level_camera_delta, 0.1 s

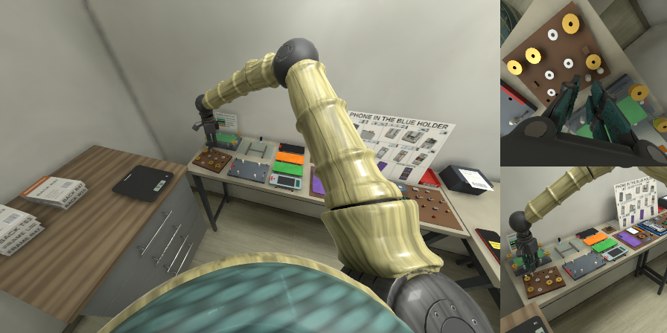R -212 591 754, 0 100 -1, -26 1 97, 20. Base. Head -19 46. Camera 665, 0 72 69, 100 0 0

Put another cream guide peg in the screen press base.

R498513503501501501500 B500500500 E501500
